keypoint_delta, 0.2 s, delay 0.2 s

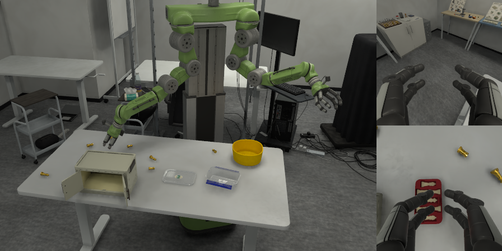R -477 1042 1752, -45 89 9, 19 0 98, 20, tips 18 -18 147, 18 18 147, -18 18 147, -18 -18 147. L 738 723 1590, 40 53 -75, -88 0 -47, 60, tips 18 38 147, 18 -37 146, -18 -37 146, -18 37 146. Base. Camera 1130, 0 46 89, 100 0 0

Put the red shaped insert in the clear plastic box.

R499506500498499495500499503t500500500i500500500m500500500r500500500 L500500500497500498505500502t500500500i500500500m500500500r500500500 B500500500
